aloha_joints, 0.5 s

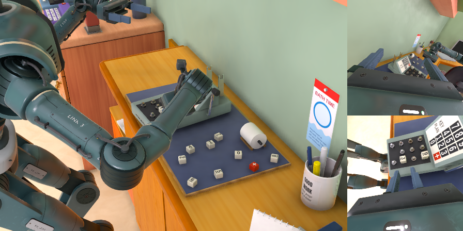R joints 58 53 -59 102 -70 74 -60, 431 -136 859, -12 68 -72, 98 17 0, 29. L joints 6 44 9 138 -101 48 -6, 426 172 1039, 68 -73 -7, -73 -68 7, 110. Torso joints 299. Base. Camera 127 -1144 1524, 25 80 -55, 95 -32 -4
[0.109, 0.766, 0.157, 2.411, -1.768, 0.830, -0.109, 1.00, 1.008, 0.927, -1.038, 1.786, -1.228, 1.287, -1.050, 0.27, 0.299, 0.000, 0.000, 0.000]

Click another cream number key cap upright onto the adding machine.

[0.107, 0.766, 0.158, 2.411, -1.768, 0.830, -0.111, 1.00, 0.974, 1.006, -1.046, 1.586, -1.171, 1.391, -1.355, 0.27, 0.300, 0.000, 0.000, 0.000]
